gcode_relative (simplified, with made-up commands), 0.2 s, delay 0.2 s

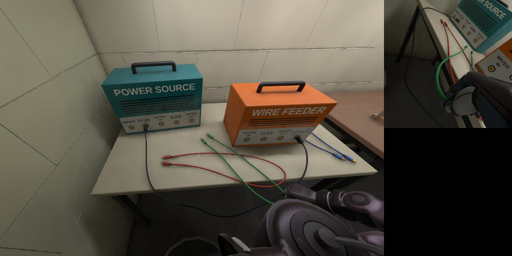R 98 -440 814, 2 1 -100, 97 26 2, 0, tips 13 39 104, 20 40 105, 4 36 104, -9 36 47, -18 35 42. Base. Head -28 43. Camera 122 -42 1360, 65 -34 -68, -46 -89 0

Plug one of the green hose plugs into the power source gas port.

G91 G1 X-0.8 Y-0.4 Z-2.6
